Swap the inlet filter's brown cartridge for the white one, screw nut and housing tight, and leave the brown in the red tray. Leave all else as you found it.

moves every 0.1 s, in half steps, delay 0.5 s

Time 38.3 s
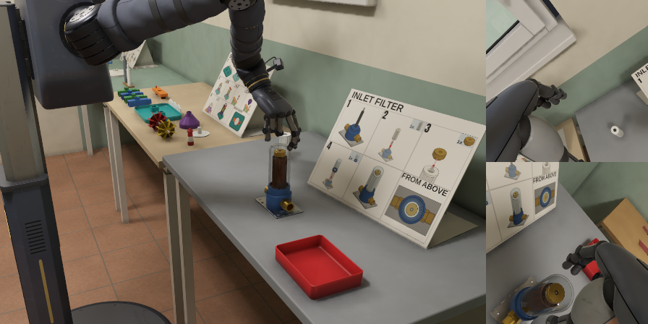C523 R521607536500600500556500417067t515506624i524588625m506588625r490540567l479539560e497512494 L511503601500600500413500451096t515512623i521394624m504394625r487393622l472396602e429487632

Rt504523496i498488498m500488496r500500498l500500498
Rt507543486i497478495m499478492r500500497l501500497
Rt508552478i497472492m499473489r500500497
Rm499474490r500500497l501501497
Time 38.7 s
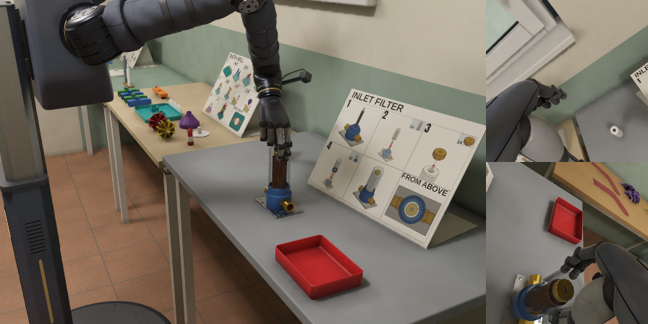C523 R522612536501600500509500400050t513514624i525579626m506579626r490540567l479539560e500512505 L511502600500600500412500452096t515512623i521394624m504394625r487393622l472396602e430487632

R499502502500494500500t509552477i497470491m499471489r500500497
R499502502500478500500r500500497l500500498
R500502500502456501500r500500497l500500498
R500502500501428503500e494496465
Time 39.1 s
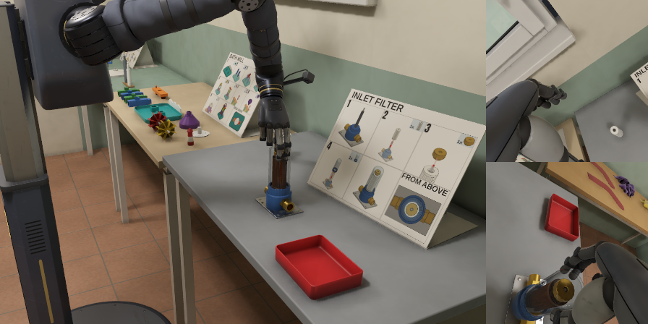C523 R522612536501600500508500400047t513516624i524578626m506579625r490540564l479539557e500512506 L511502600500600500413500452096t515512623i521394624m504394625r487393622l472396602e429487632

R503502499500404500500i496469491r500501497l500501498e491498444
R506502502501386498500
R506502502500376500500t497551477m502475490l500501498
R505502503498374499500
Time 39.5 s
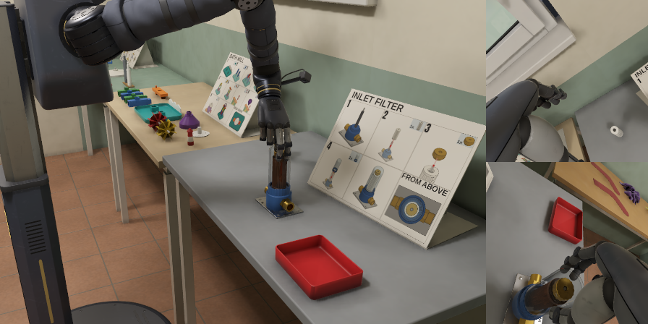C523 R521612536500600500523500403046t518517624i525579625m504577625r490540560l479540555e499511505 L511502600500600500413500452096t515512623i521394624m504394625r487393622l472396602e429487632

R504502505500374500500t498537489i499480496m502483495r500501499e459484409
R502502504500374500500t502510499i499496500m500496499r500500501l500500501e452486409
R501502503501374498500t505500500i499502500m499501500r500500501e451488421
R498502503501374498500
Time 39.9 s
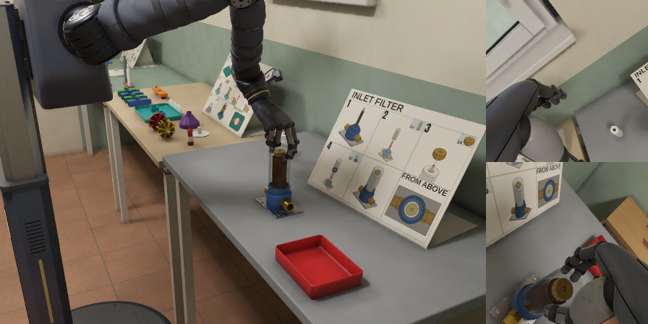C523 R521612535500600500584501446046t521516624i523579625m503576625r490541558l478541552e496509491 L510502600500600500412500452096t515512623i521394624m504394625r487393622l472396602e430487632

R498502503501374498500t500504500i501500500m501501500r500500502l500499502
R498500503501376498500t493516498i500494500m504495499r500500507l501498506
R499498502501378498500t494534492i499486498m503486496r500500504l501499504
R500498500500378500500t499550482i498477495m501477492r499501500l501500500e525514528
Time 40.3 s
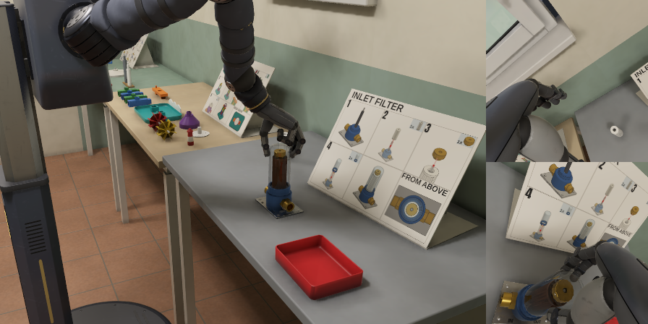C523 R522612536499600500595501531049t520513625i523579625m503576625r490541558l478541553e487505474 L510502600500600500413500452096t515512623i521394624m504394625r487393622l472396602e430488632

R503498499500376500500t503555476i498475493m500473490r499500497
R504498501500376500500t503553478i498477494m500475491r500500497
R503498502501378498500t501547482i498479495m500478493r500501497l500500498
R501498503501378498500t499540487i498482496m500481494r500501497l500501498
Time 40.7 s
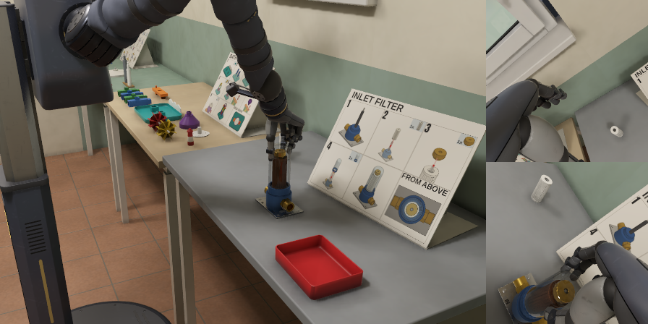C523 R521612536500600500534500594048t519514625i523577625m505577625r491540563l479539557e485502474 L511502600500600500413500452096t515512623i521394624m504394625r487393622l472396602e429488632

R501500503500380500500t499525494i499489498m500488497r500500499l500500499
R502500504500386500500t500506500i500497500m501497500r500499501l500500501
R499500504500400500500t500499500i500501500m500501500e521520566
R499500504500424500500t500498500i500502500m500502500r500500501
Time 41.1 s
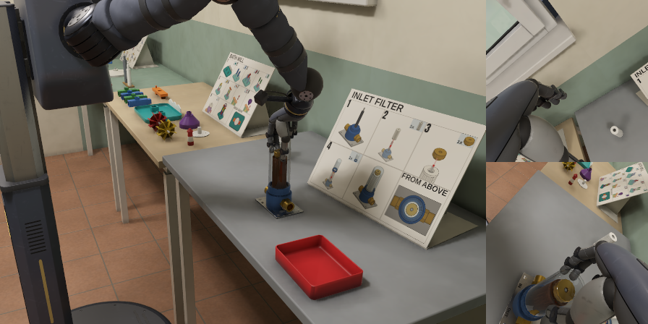C523 R521612535500600500448500585046t520516625i524578625m505578625r490541560l479540555e493509484 L511502600500600500413500452096t515512623i521394624m504394625r487393622l472396602e429487632

R501500503500456500500t499498500i500503500m500503500r500500501e505500537
R499500502500496500500t498495499i500505500m500505500r500500501l501500501
R500500500500534500500t496493499i500506500m501505500r500500502l501499502e496504469
R498500499500570500500t496496500i500503500m501502500r500500504l501499503
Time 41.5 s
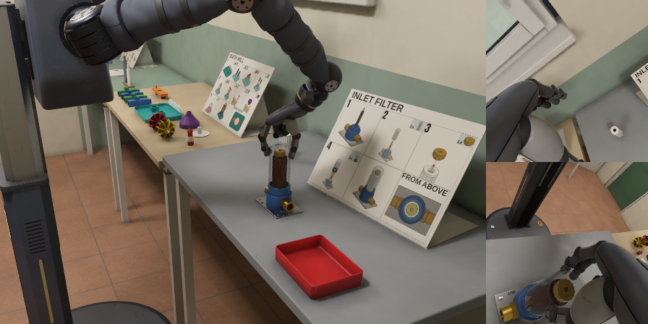C523 R521612536500600500402500521050t521514625i524579625m505579626r490541559l478540554e499513500 L511502600500600500413500452096t515512623i521394624m504394625r487393622l472396602e429487632

R499502497501596498500t496500500i500499500m501499500r500500504l500499503
R499500497501612498500r500500502
R499498502502618501500r500500502l500500502
R499498502502620501500t499501500e458470425
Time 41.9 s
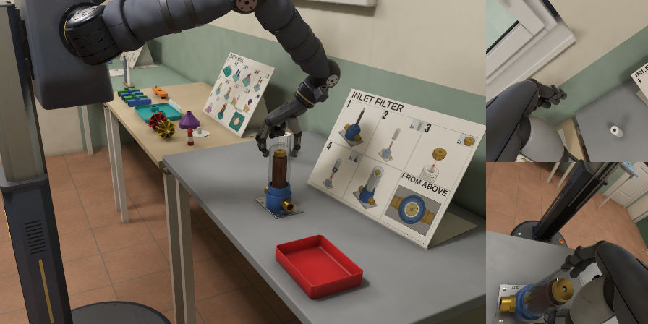C523 R522612536500600500401500514060t519510624i524585625m505584626r490541561l479540556e499514501 L511502601500600500413500452096t515512623i521394624m504394625r487393622l472396602e429487632

R499500502500620500500
R499500502500622500500
R500500500501622498500t500501500
R501500498499620497500
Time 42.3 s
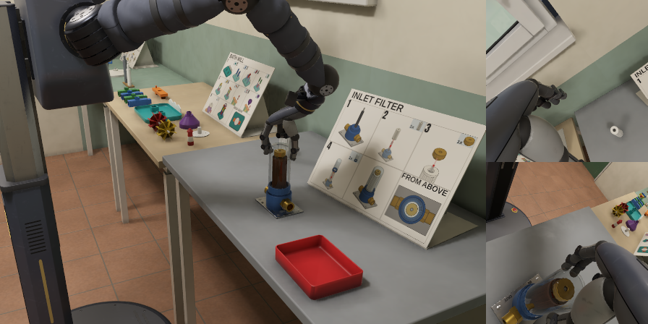C523 R522612536500600500439500579059t516509624i524584625m506583626r490540564l479539559e494511484 L511502600500600500412500452096t515512623i521394624m504394625r487393622l472396602e430487632

R501500498498620499500
R502500501498620499500
R502500501498620499500e522514521
R500502500498620499500e538514551
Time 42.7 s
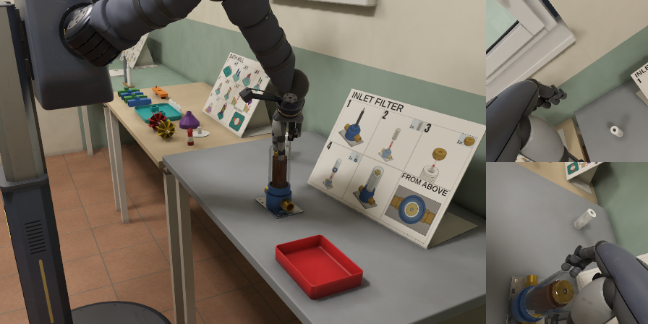C523 R521612536499600501524500597059t515510624i524584625m506583626r490540566l479539560e486504473 L511502600500600500413500452096t515512623i521394624m504394625r487393622l472396602e429488632

R502502501498620499500
R503502502498620499500e546512594
R502500504498620499500
R501500506498622499500e537534575
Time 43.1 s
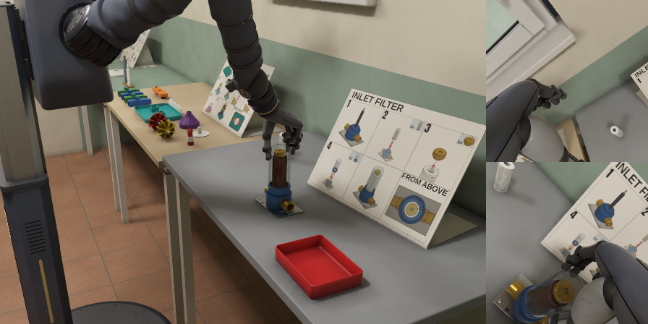C523 R521612536499600501590500543058t515510624i524584625m506583626r490540566l479539560e486504473 L511502600500600500413500452096t515512623i521394624m504394625r487393622l472396602e429487632

R501500506500620500500
R501502503500612500500
R501502503500598500500t500505500i500495500m500495500e514516552
R501502503499572502500e507504540
